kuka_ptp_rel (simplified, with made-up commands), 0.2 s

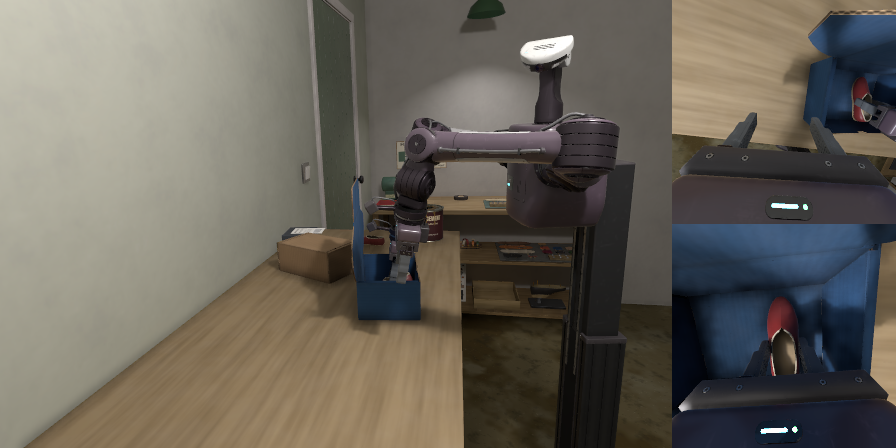R joints 105 -2 -119 86 -62 5 1, 495 57 53, 20 -1 -98, -4 -100 0, 41. L joints 126 68 -120 106 -77 16 -54, 485 323 179, 15 -18 -97, -4 -98 17, 76. Torso joints 940. Base. Camera 545 1281 519, 8 -97 -23, -100 -7 -5

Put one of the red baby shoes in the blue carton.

R: PTP_REL {A1 -1.36, A2 -0.38, A3 -0.67, A4 -0.16, A5 0.69, A6 -1.22, A7 0.28}
R: GRIP(36.3)
L: PTP_REL {A1 -0.01, A2 0.12, A3 0.02, A4 -0.38, A5 -0.14, A6 0.14, A7 -0.48}
